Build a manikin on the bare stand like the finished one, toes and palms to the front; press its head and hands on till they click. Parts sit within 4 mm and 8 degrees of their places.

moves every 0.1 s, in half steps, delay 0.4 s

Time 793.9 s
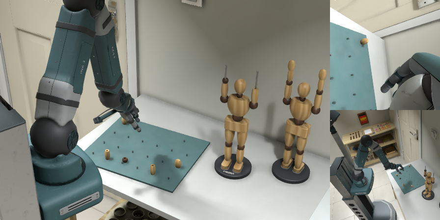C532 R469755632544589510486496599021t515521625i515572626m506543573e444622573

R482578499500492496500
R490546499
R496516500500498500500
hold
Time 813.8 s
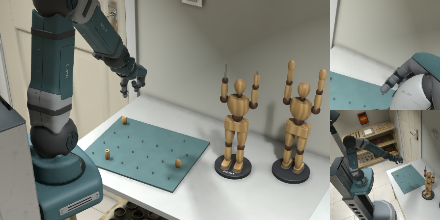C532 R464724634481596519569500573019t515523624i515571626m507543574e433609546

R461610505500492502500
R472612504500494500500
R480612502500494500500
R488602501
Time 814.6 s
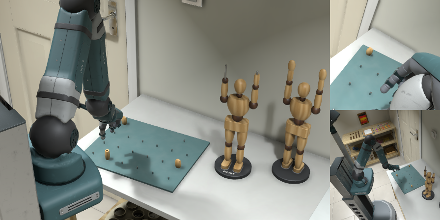C532 R445767636477596515556500583019t515523624i515571626m507543574e440631587

hold
hold
R500498498
R500508498t500505500i500494500
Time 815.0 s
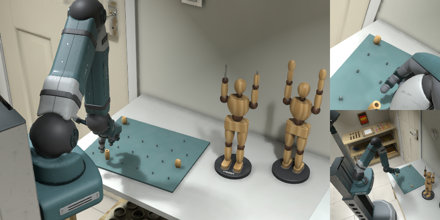C532 R444779636477596515555500583019t515523624i515571626m507543574e442642597

R500526500
R500538500t500505500i500493500
R500538500t500505500i500493500
R500526500t500504500i500493500
R500512500t500504500i501493500
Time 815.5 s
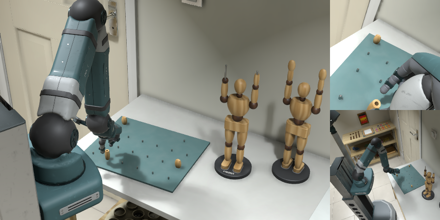C532 R444780636477596515555500583016t515525624i515568626m507543574e442642597

Rt500502500i500498499
Rt500504499i501494498
Rt501508498i502491497m500500497
Rt501508497
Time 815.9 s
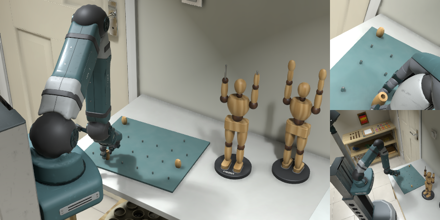C532 R444787636477596515555500583007t515531625i515561626m507543574e443649601

Rt501509497i502490497m500500497
Ri501491497m500500497
Rt501508498m500500497
R500488498m500500497
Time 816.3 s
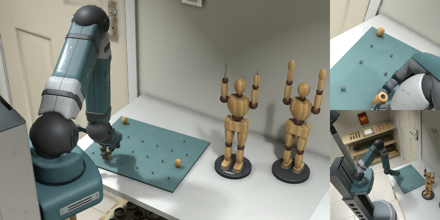C532 R444787636477596515555500583005t515531625i516560626m507543572e443649602

R500468498
R502440500m500500497
R504414500
R510398499500502500500
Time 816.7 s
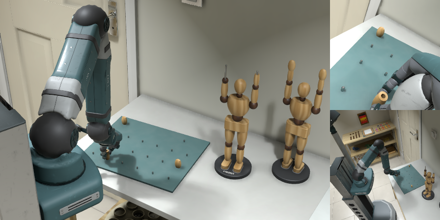C532 R444787636477596515555500583005t515532624i516559626m507544568e443649602

R518392497500504500500m500501497
R526394498500508500500
R534396499500510500500
R542400497498512500500
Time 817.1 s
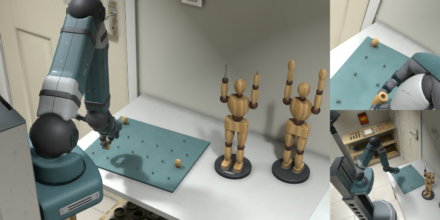C532 R445773636477596515555500583005t515531624i516559626m507544565e441638594

R552404496498512500500
R560408497500514500500
R568414497500516500500
R577420496500518500500
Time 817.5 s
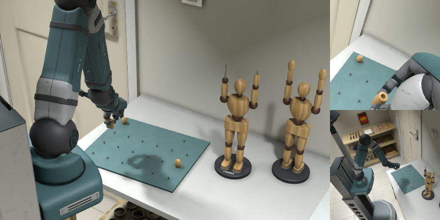C532 R450751636478596517560500580006t515531624i516559626m507545563e439621574

R583424494500520500500
R587430495500520500500
R591436493500520500500
R597442493500520500500
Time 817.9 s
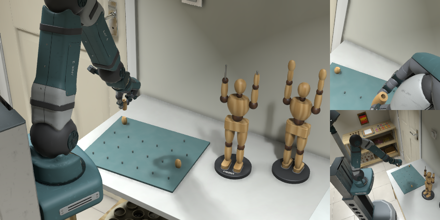C532 R463732635480596519568500573006t515531624i516559626m507545563e436612556

R599446492500520500500
R601448492500518498500
R601448492500518498500
R601450492500518500500
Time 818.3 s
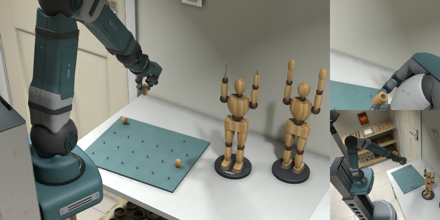C532 R480718634482596522578500562006t515531624i516559626m507545563e435610546

R601450492500518500500
R601448492500516500500
R601448490500516500500
R601450490500514498500
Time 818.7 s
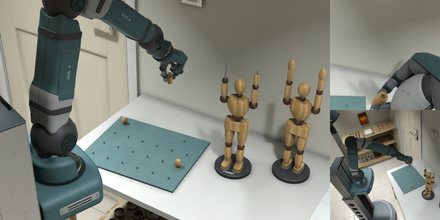C532 R501707633486596524586500551006t515531624i516559626m507545563e438610545

R599452492500514498500
R597452491500514500500
R593458493500512500500
R571474493500508498500
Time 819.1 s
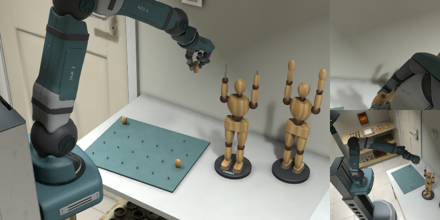C532 R521696632488596525592501540006t515531624i516559626m507545563e443611547

R537498495
R510510497
R500506498
R500502498t502508498
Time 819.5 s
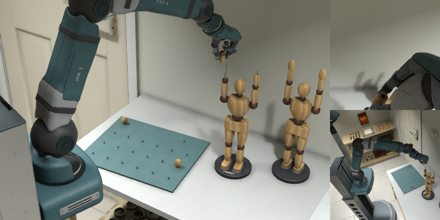C532 R540687631491596526595501532006t515531624i516559626m507545563e451614551

hold
hold
R493504508
R491508513500498500500
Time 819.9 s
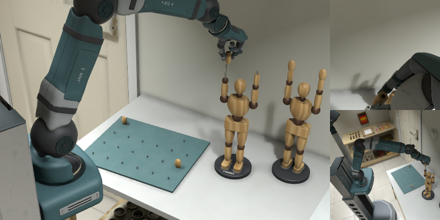C532 R543688630492596526595500531006t515531624i516559626m507545563e454615552

R493512510
R498512504
R502510502
R502508502
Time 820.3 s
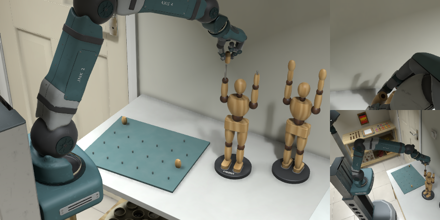C532 R542689631491596526595500531006t516531624i516559626m507545563e454615552

R502510500
R500512500
hold
hold
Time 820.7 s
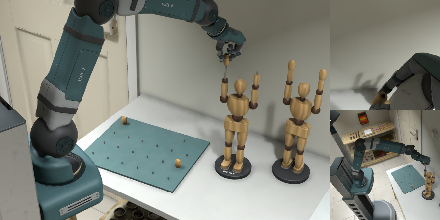C532 R542691632491596526595500532006t516531624i516559626m507545563e454616553

hold
R500522498
R500544500
R500554500
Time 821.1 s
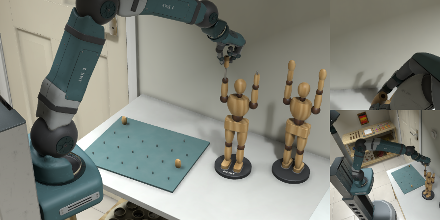C532 R542693632491596526595500532006t516531624i516559626m507545563e455616553

R500546500
R498528498
hold
R500500500
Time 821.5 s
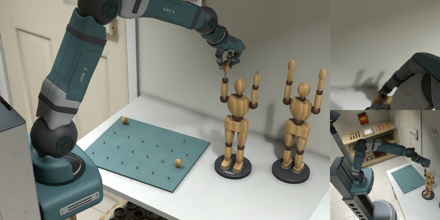C532 R542698632491596526595500532006t516531624i516559626m507545563e456617554

hold
Rt500507498i500494498
R500498500t500502500i500498500
R500494500t500499500i500501500
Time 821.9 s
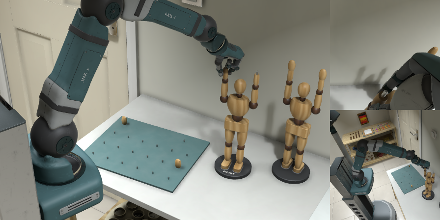C532 R542703632491596526595500532006t516531624i516559626m507545563e457618555

R500492500t500497500i500503500
R498484502500500500500t500495500i500505500
R491454507500498500500t500492500i500510500m500499505
R479428514500494500500t500496500i500507500m500499504
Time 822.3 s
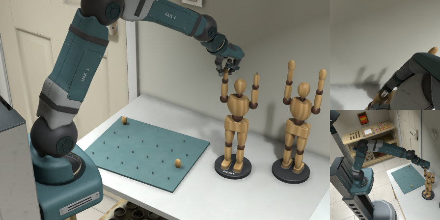C532 R542703632491596526595500532007t516531624i515560626m507545563e457618555

R451430532498486500500t499498500m499499508
R426452550498480498500m499500506
R411484563496476498500m500500506
R405508565496474500500m500500502
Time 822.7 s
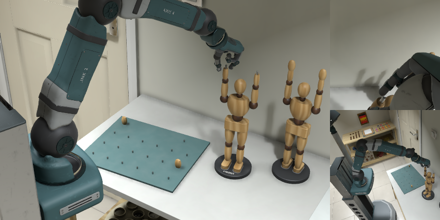C532 R541697633491596526594500533017t516524625i516568626m507544565e456617555

R405526567496474500500m500500502
R405536567498474498500
R405542565498474498500
R405544565498476498500
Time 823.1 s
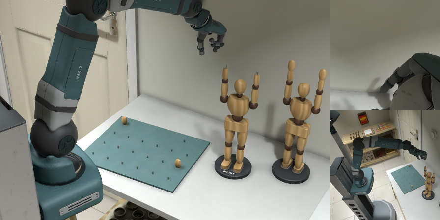C532 R526689643489597522589500546018t515524624i516570626m506543573e449614554

R407548563498476500500
R407550563498476498500
R407550563498476498500
R409552561498476498500
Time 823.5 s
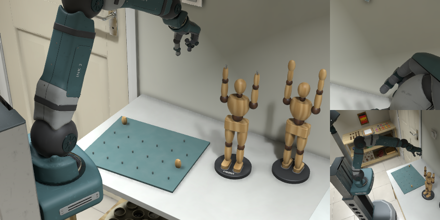C532 R507696656487597518578500562018t515524624i516570626m506543574e446615558

R411558559498478498500
R415566558498478498500
R420574552498480498500
R426582548500482498500
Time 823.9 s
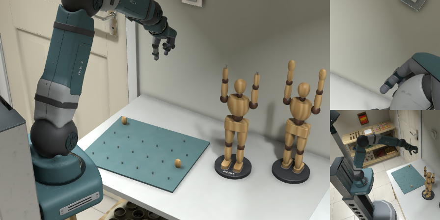C532 R488707669485598513566500575018t515524624i516570626m506543574e444617565

R434588543500484498500
R441594538500486498500
R449600532500488500500
R456606529500490500500
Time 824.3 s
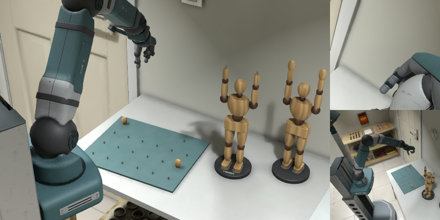C532 R472721680485598509554500584018t515524624i516570626m506543574e443623576

R464610521500492500500
R473612516500494500500
R481612513502496500500
R485614509502496500500
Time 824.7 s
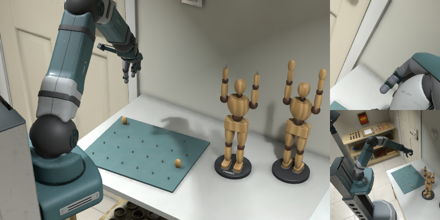C532 R461741687485599507546500589018t515524624i516570626m506543574e442632588

R492602505
R496584502
R500550500
hold
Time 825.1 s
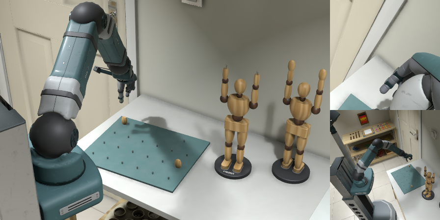C532 R456765691485599506542500591018t515524624i516570626m506543574e442646600

hold
R500498498
hold
hold
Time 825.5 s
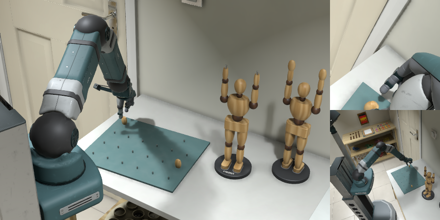C532 R455779691485599506541500591018t515524624i516570626m506543574e442659607

R500502500502504502500
R502508500502506504500
R502518500
R500524500500502502500
R500526500
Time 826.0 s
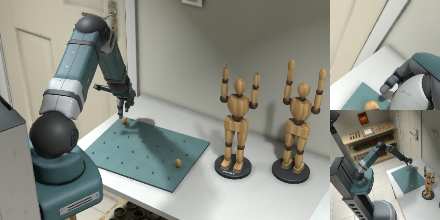C532 R455779691485599507541500591018t515524624i516570626m506543574e442659607

R500524500
R500516498
hold
hold
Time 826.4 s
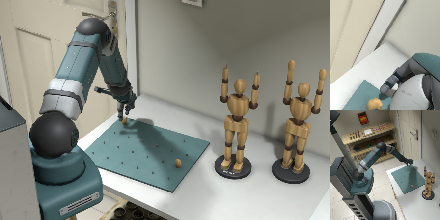C532 R455783691483598508544501590018t515524624i516570626m506543574e443661608

hold
Rt500506500i499494500
hold
Rt500505500i500493500
Rt500505500i501493500
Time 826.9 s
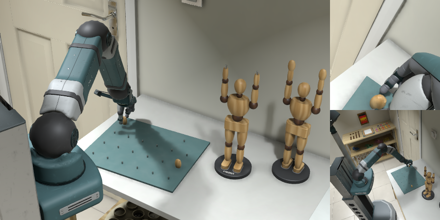C532 R455786691483598508544500590018t515524624i516570626m506543574e443664609

Rt500504500i501493500
Rt500505500i501493500
Rt500505500i500497499
Rt500503499i501494498
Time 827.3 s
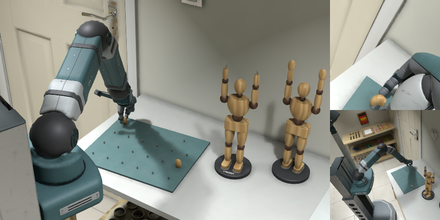C532 R455786691483598508544500590009t515529625i515563626m506543574e443664609

Rt500505498i501492497m500500497
hold
Ri501493498m500500497
Ri501494498m500500497
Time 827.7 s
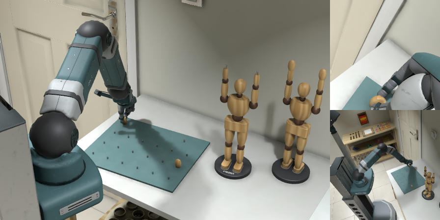C532 R455786691483598508544500590004t515532625i516559626m506543574e443664609

hold
R500496500m500500497
R500478500
R502454500
R504424498m500500498
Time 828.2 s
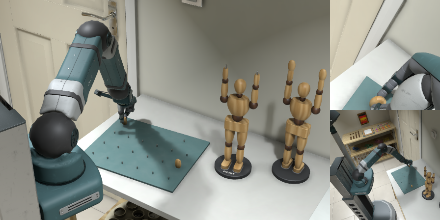C532 R455786691483598508544500590004t515532624i516558626m506544570e443664609

R506400494500502500500
R513390489
R521388486500504500500
R530392480500506500500
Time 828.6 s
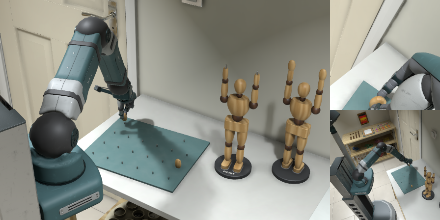C532 R455780691483598508544500590004t515532624i516558626m506544568e443660607

R536394475500508500500
R544400469498508500500
R553406466498510500500
R561414461500512500500
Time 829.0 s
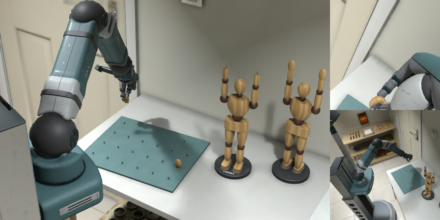C532 R458757689484598509546500589004t515532624i516558626m506544566e442645599

R566418455500514500500
R572422449498516500500
R576428450498516500500
R580436448500518500500
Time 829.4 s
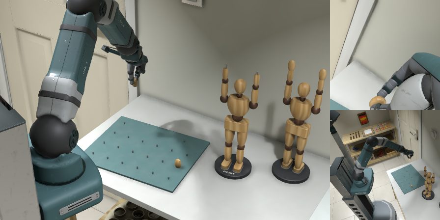C532 R468737682484598510552500585004t515532624i516558626m506544566e443632587

R583440444500518500500
R585444442498518500500
R587448441498518500500
R589450441500520500500t502506499
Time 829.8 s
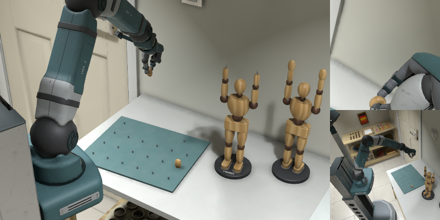C532 R482721672485598511561500579004t515532624i516558626m506544566e445623575

R589450439500520500500
R589448439500520500500
R591450439500520500500
R589450441500520500500
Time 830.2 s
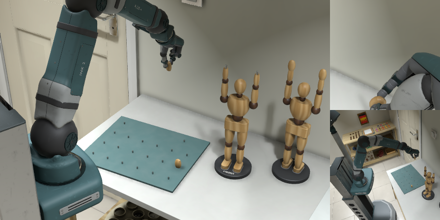C532 R499710661487598513572500570004t515532624i516558626m506544566e447618565

R589450439498518500500
R589450439498518500500
R589452439500518498500
R585456440500518498500
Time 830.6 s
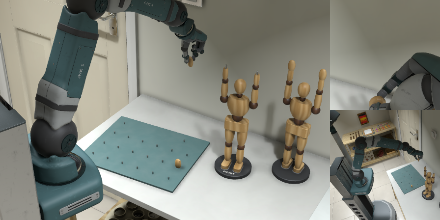C532 R517699649489598515581500559004t516532625i516558626m506544566e449616558

R574464448500516500500
R549486466500510500500t500506498i501495499
R521506484
R504512496
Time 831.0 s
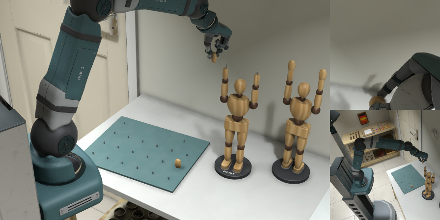C532 R535689637491598516588500547004t516532625i516558626m506544566e452615554

hold
R500502498500500500500
R500500498
R500500500
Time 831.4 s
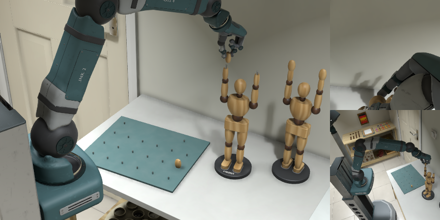C532 R543687631492598517591500542004t516532624i516559626m506544566e454616553

R496502506
R491508509500498500500
R493510508
R498510504
R502510502
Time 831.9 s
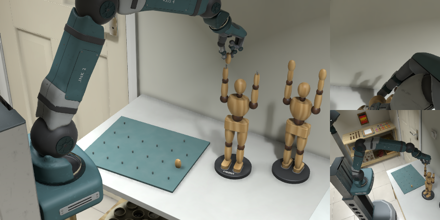C532 R543687631492598517591500542004t516532624i516559626m506544566e455616553

R504510502
R502512500
R500514500
hold
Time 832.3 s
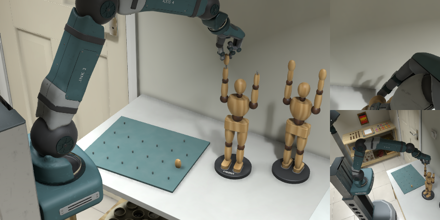C532 R542689632492598517590500543004t516532624i516559626m506544566e455616554

hold
hold
R500500500494492498500
R498500502488482493500
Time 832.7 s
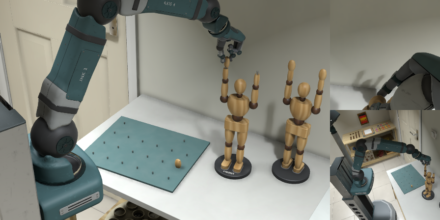C532 R542692632492598517590500543004t516532624i516559626m506544566e455617554

R498500504485474491500
R498500504483472489500
R498500504483470489500
R498500504483470487500
